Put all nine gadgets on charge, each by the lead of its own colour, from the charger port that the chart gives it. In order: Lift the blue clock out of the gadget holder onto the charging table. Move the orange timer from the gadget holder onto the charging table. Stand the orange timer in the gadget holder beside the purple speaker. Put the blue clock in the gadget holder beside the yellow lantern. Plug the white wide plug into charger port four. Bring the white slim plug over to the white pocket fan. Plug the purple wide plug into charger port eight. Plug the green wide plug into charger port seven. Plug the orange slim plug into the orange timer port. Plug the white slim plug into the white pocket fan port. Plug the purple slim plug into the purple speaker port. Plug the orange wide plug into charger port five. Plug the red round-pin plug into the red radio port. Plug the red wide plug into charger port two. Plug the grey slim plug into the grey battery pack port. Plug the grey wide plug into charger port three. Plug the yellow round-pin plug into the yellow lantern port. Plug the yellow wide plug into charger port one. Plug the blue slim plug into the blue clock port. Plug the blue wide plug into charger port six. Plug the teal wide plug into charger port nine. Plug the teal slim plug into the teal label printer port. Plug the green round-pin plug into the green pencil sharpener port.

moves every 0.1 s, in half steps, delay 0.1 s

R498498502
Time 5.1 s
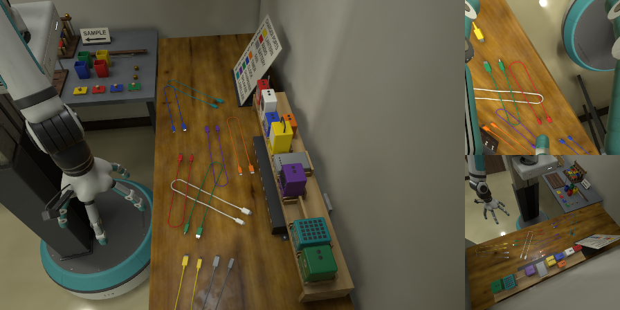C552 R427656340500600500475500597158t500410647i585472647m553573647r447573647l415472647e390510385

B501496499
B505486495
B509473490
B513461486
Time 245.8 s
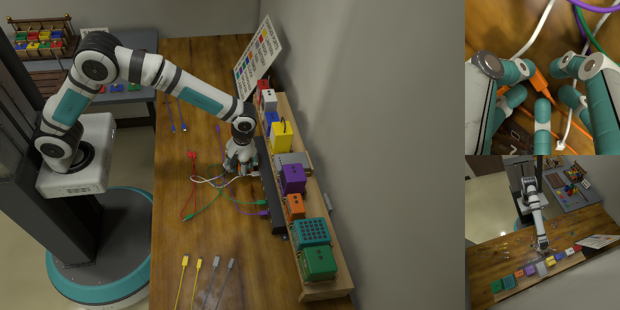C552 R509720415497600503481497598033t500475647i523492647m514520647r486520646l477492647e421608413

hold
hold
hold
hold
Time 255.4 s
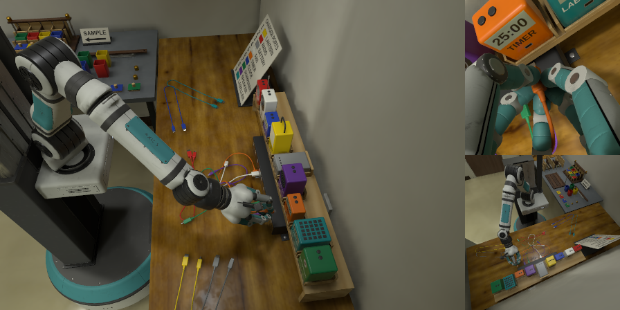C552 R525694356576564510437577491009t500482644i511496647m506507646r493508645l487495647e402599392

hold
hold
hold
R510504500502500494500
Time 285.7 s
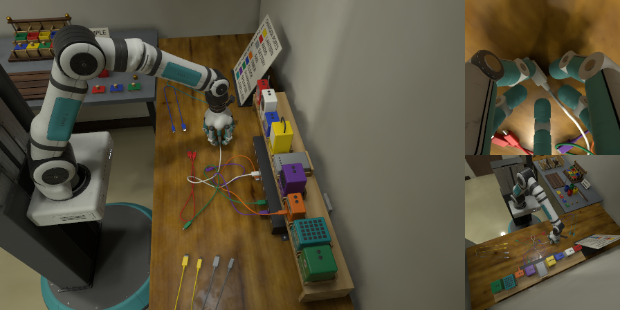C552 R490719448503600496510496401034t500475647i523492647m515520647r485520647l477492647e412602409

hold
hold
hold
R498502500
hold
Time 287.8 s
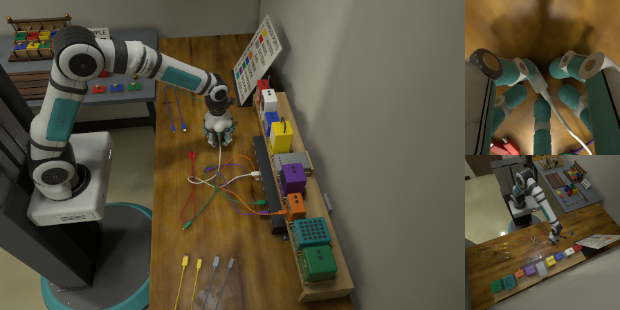C552 R490720449503600503510502401034t500475646i523492647m515520647r485520647l477492647e412602408

R498504500
Rt500498501
hold
hold
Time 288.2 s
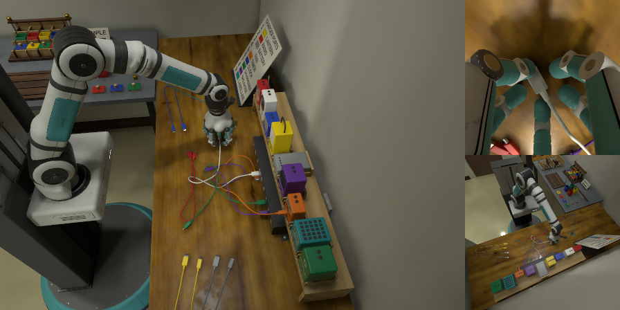C552 R490720449503600503510502401034t500475646i523492647m515520647r485520647l477492647e412602408

hold
Rt500499501i498501500m499498500r502498500l502501500
Ri495502500m497496500r504495500l505502500
Rt500499500
Rt500499500i495502500m497496500r504495499l505502500
Ri495502500m497496500r504495500l505502500
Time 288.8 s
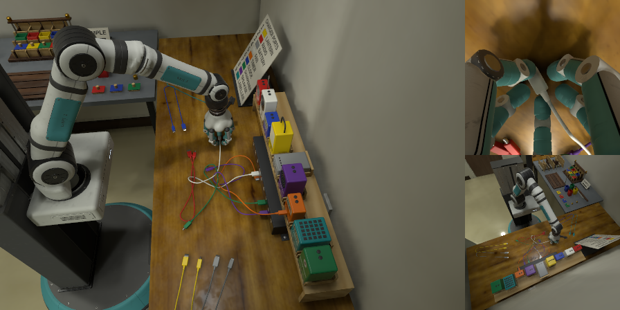C552 R490720449503600503510502401026t500476646i519494647m512516647r489515647l481494647e412602408

R498502498i495502500m497496500r503495500l505502500
Rt500498501i494502500m497496500r503495500l506502500
Ri494502500m497495500r504495500l506502500
Ri494502499m497495499r503497499l506502499
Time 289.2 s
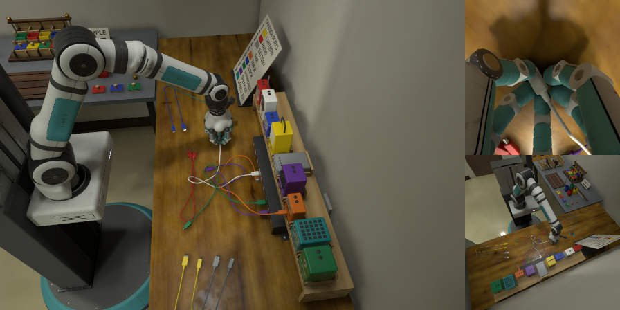C552 R490720449503600502510502401018t500476646i513496648m508511647r493511648l487496648e412602408

Ri498500499m496495499r500499499l501500499
Rt500500501i497501498m498498499r502496498l504501498
hold
hold
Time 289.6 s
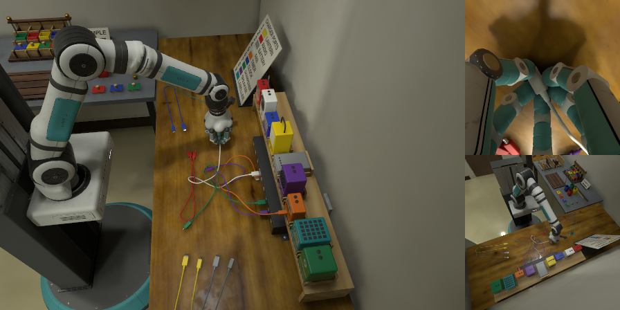C552 R490720449503600502510502401017t500476646i512496647m508510647r493510648l487496648e412602408

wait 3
R498504498498500502500
hold
R498504498500500502500
hold
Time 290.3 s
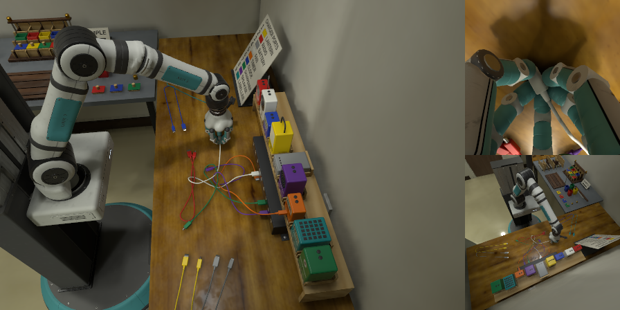C552 R490720449502600502510502400017t500476646i512496647m508511647r493510648l487496648e412603408

R498504498500500504500
hold
hold
R498504498
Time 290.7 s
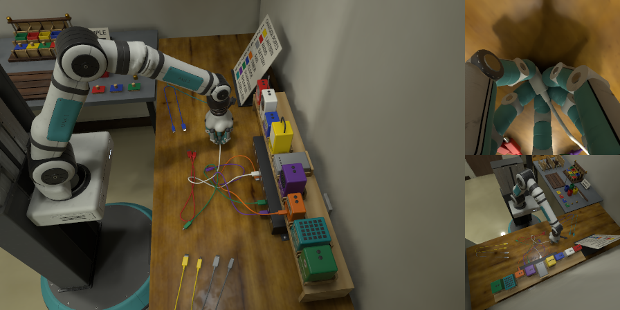C552 R490720449500600503510503401017t500476646i512496647m508511647r493510648l487496648e413603408

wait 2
R498498498t500501499i495501498m498496497r503495497l506502497
R498490498t500504497i491502495m496492494r506491494l510503494
R498482498t500506497i489503494m495492494r506490493l512504493
R498478498i488504493m494492495r506491494l512505493
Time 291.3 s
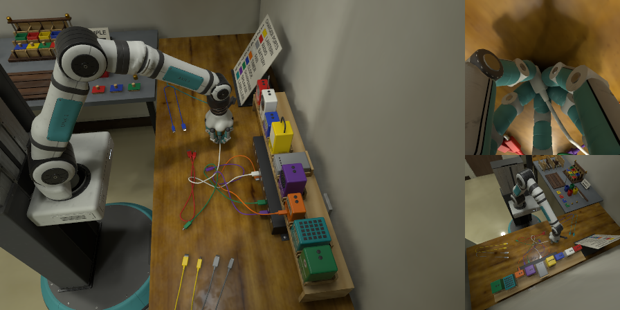C552 R490719449500600502510502400012t500479644i512495647m507508645r494508646l488495647e412603408

R498478498i488505493l513505493
R498480498l512505493
R498486498
hold
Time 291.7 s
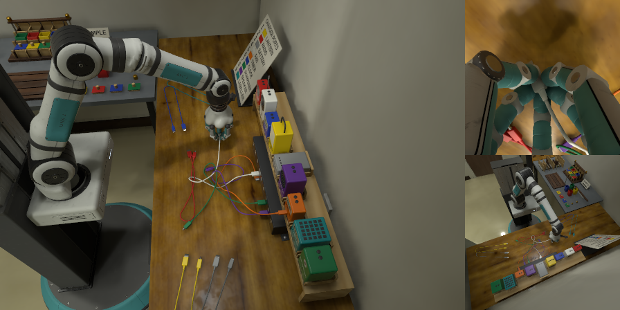C552 R490715449500600502510502400011t500480644i512495647m507508646r494507646l488495647e411601407

Rm494494495r506493495
hold
R500498500502502500500i487506492m494493495r507492495l514506492
R498490498510506500500i486506491m493493494r507492494l514506491
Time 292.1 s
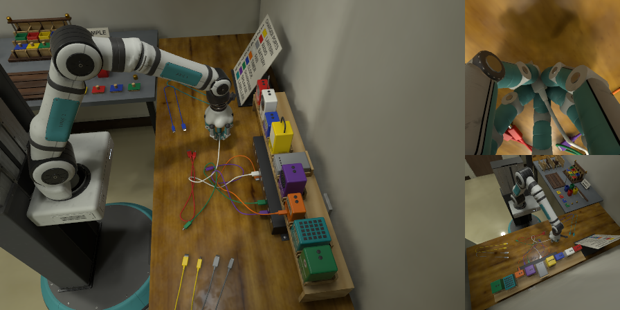C552 R490715449500600503509503400011t500480644i512495647m507508646r494507646l488495647e411602407

R498480498520510499500i486506492
R496472496532518495500m493492494r507490493
R496468498540524493500
R496468498542528491500r507490493
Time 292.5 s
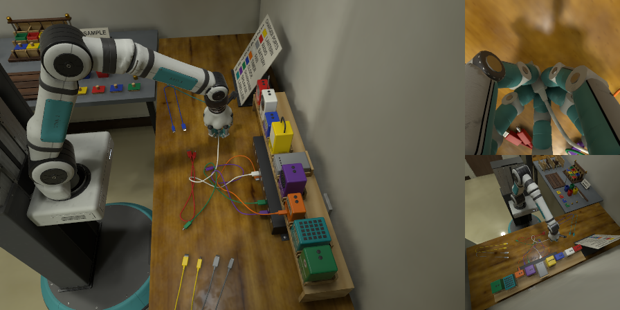C552 R490710450505597524497524403010t500480644i512496647m507508645r495507646l488495647e405597401

R496472498540530489500
R496472498538532487500
R496472498536534485500l514507492
R498470500534536483500r508490492l514507491
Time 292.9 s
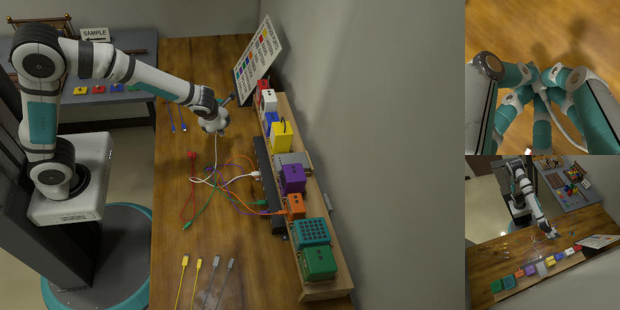C552 R490703450525583550477555420010t500480644i511496647m507507645r495506646l488496647e395593395

R500470502530538483500t500501500i486507491
R502472502524540485500
R502474504520540485500
R508474506514540488500l514505492
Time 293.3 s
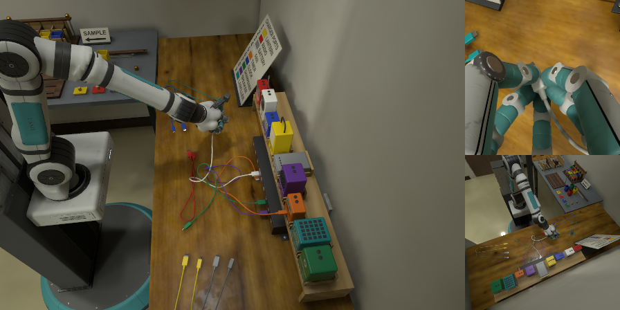C552 R491697451547571553465570438009t500481644i512496647m507507645r495506646l488497647e385591392

R514474506512542492500
R522476509510546496500
R528482511508548502500i486508491
R532486513508550506500l514504491
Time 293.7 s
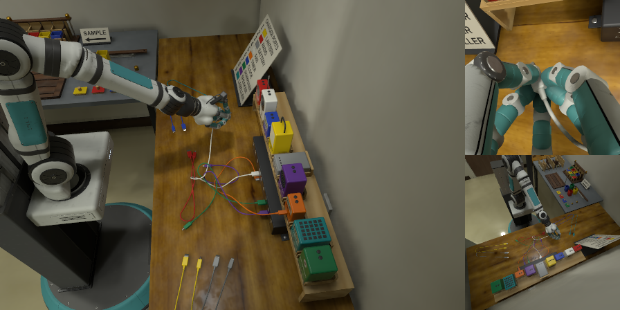C552 R496693453564566538449575457009t500481644i512496647m507507645r495506646l488497647e383590393

R538490513508550504500
R544492515508548502500
R548498517508548506500r507492493
R546506515506536508500t500503498i485505491m493492494r508491493l514504492
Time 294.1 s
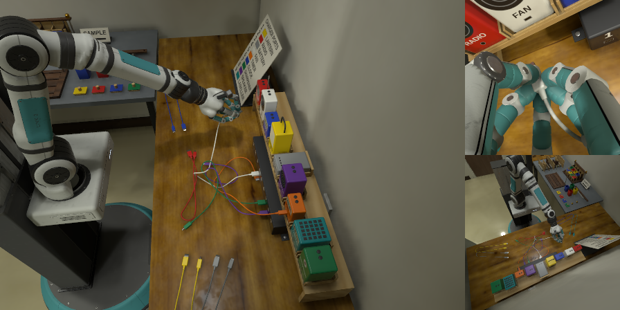C552 R506692456572568516434573484009t500481644i512496647m507507645r495506645l488496647e390592400

R542510513502518506500
R528504507t500503499
R510498500500502500500
hold
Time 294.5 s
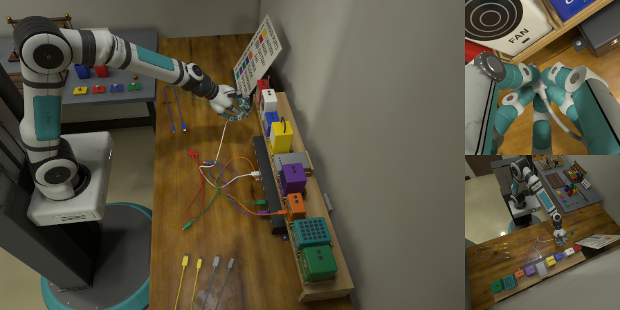C552 R512694458570570511431571490008t500482644i511495647m507507645r495506646l488496647e396595404

hold
R510504500500500494500
R522512501500502488500
R528514501502504486500
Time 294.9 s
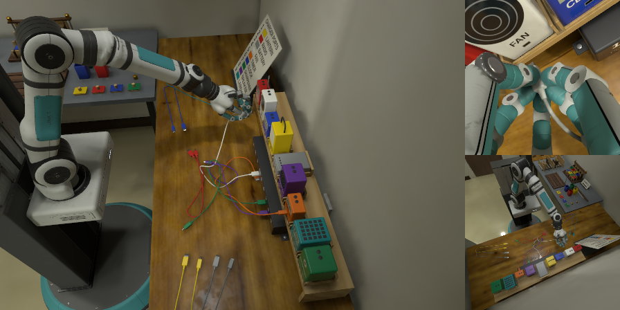C552 R515695458574567510434574491008t500482644i511495647m507507645r495506646l488496647e398596405

R524512501502504488500
R514506500500502492500
Rl515505492
hold
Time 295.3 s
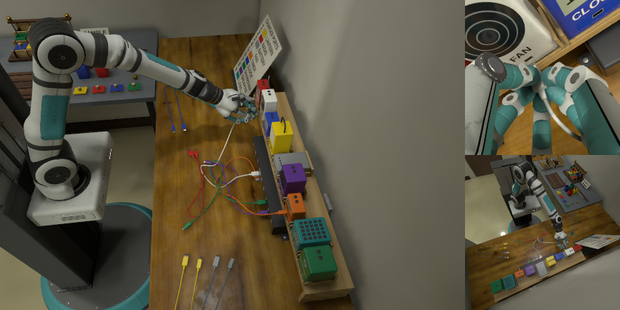C552 R518697459577563509438578492008t500482644i511495647m507507645r495506646l488497647e401597407

Rm492492494
R498498498500500498500
R502500498502500490500r508490493
R508504498502500484500
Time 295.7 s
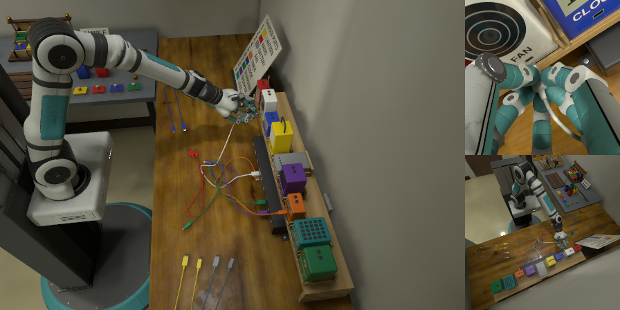C552 R519697458580559510442581493008t500482644i511495647m507506645r495506646l488497648e402597408

R508506500502498486500
R504506502502498492500t500503499
R502502500
R502502500
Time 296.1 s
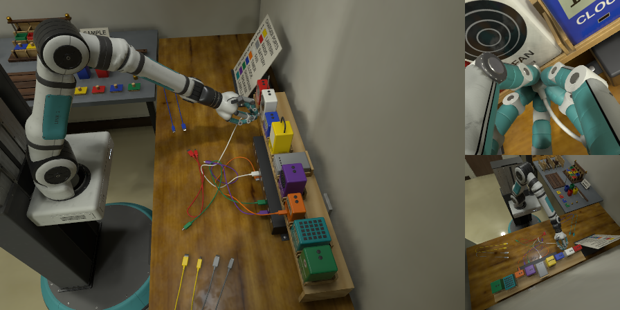C552 R520699459583555511446584493007t500482644i511495647m507506645r495506646l488497648e403598409

R502502500
R500502500m492492494
R502500500
R502502500
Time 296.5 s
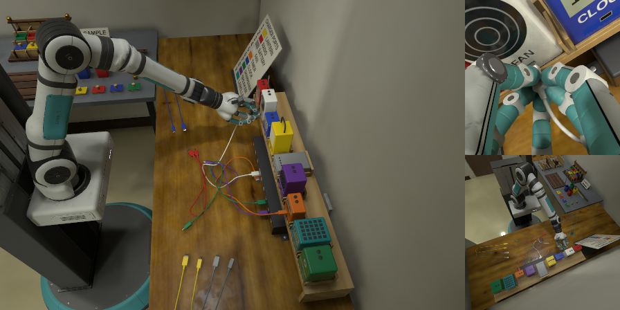C552 R521699459583554511446584493007t500482644i512495647m506507646r495506646l488497647e404599409

R502500500i484506491l516504491
hold
R504498498
R506496498
